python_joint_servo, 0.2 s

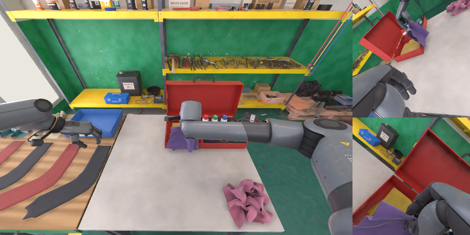R joints 69 47 -80 108 38 -72 86, 605 -37 968, 1 -1 -100, 100 -1 1, 0, tips 17 40 121, 24 55 124, 6 55 124, -14 43 57. L joints 84 102 -102 107 137 -43 -62, 497 385 978, 0 0 -100, -53 84 0, 36, tips 16 -21 123, 26 -73 124, 6 -73 125, -13 -40 67. Torso joints 700. Base. Head 0 42. Camera 134 0 1461, 74 0 -67, 0 -100 0
right.servo_j([1.201, 0.827, -1.400, 1.885, 0.669, -1.254, 1.498])
right.gripper.move(0.000)
right.move_thumb(0.017, 0.040, 0.121)
right.move_index(0.024, 0.055, 0.124)
right.move_middle(0.006, 0.055, 0.124)
right.move_ring(-0.014, 0.043, 0.057)
left.servo_j([1.459, 1.786, -1.776, 1.867, 2.385, -0.750, -1.083])
left.gripper.move(0.036)
left.move_thumb(0.016, -0.021, 0.123)
left.move_index(0.026, -0.073, 0.124)
left.move_middle(0.006, -0.073, 0.125)
left.move_ring(-0.013, -0.040, 0.067)
torso.move(0.700)
base.move(0.000, 0.000, 0.000)
head.move(0.001, 0.734)

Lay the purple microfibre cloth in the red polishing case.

right.servo_j([1.191, 0.806, -1.402, 1.826, 0.663, -1.214, 1.482])
right.move_thumb(0.021, 0.067, 0.108)
right.move_index(0.023, 0.038, 0.116)
right.move_middle(0.006, 0.040, 0.116)
right.move_ring(-0.013, 0.042, 0.058)
left.move_thumb(0.016, -0.020, 0.123)
head.move(-0.001, 0.734)
